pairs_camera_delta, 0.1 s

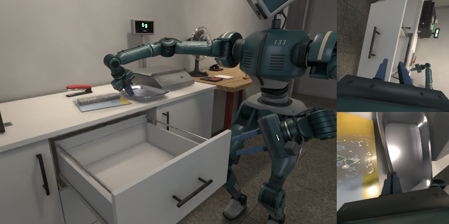R -195 -97 1180, 30 63 72, 61 -70 36, 3. L 198 95 638, -82 31 48, -34 -94 3, 29. Camera 566, 0 -94 -33

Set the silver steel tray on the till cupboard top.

R: position x=+1 y=+2 z=+2 rotation rx=+0.3 ry=+0.1 rz=-0.2 grip=-3 | L: position x=+0 y=+0 z=+0
